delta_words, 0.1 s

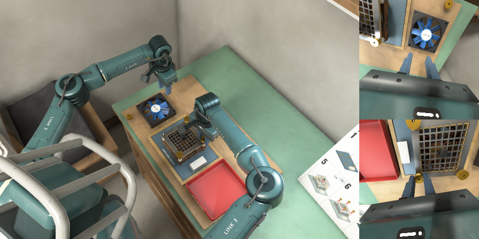R 60 945 526, -1 100 0, -68 0 74, 22. L -82 895 717, 1 100 0, -60 0 80, 34. Base. Camera 1854, -2 84 54, 100 3 0

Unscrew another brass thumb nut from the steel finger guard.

R right 1 down 1 near 1 ccw 29 close 4 L right 0 B500500500
